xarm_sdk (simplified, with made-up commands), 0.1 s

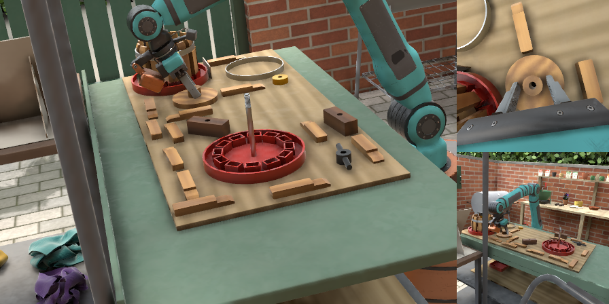R 685 239 44, -43 -11 -90, -26 97 0, 54. Base. Camera 388 2087 711, 11 -90 -42, -99 -6 -12
arm.set_servo_cartesian([685.1, 238.8, 43.8, 179.9, -26.1, -164.9])
arm.set_gripper_position(421)
base.move(0.0, 0.0, 0.0)

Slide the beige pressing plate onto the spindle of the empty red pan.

arm.set_servo_cartesian([685.0, 239.4, 43.3, 179.9, -26.1, -164.9])
arm.set_gripper_position(112)
